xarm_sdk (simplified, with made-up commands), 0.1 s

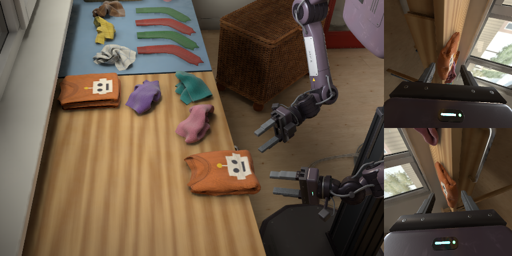R 295 -89 802, 85 45 -27, -30 0 -95, 66. L 297 94 801, 86 -44 -25, 28 0 96, 63. Base. Camera 670 889 1717, -12 -75 -65, -99 13 3
right.set_servo_cartesian([295.3, -88.6, 801.8, -105.6, 7.7, -64.2])
right.set_gripper_position(506)
left.set_servo_cartesian([297.3, 93.5, 801.3, 104.8, 7.1, 64.6])
left.set_gripper_position(485)
base.move(0.0, 0.0, 0.0)

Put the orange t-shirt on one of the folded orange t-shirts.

right.set_servo_cartesian([297.0, -86.7, 794.1, -104.4, 7.0, -63.6])
left.set_servo_cartesian([299.4, 92.0, 794.6, 103.7, 7.1, 63.9])
base.move(0.1, -0.1, 0.0)
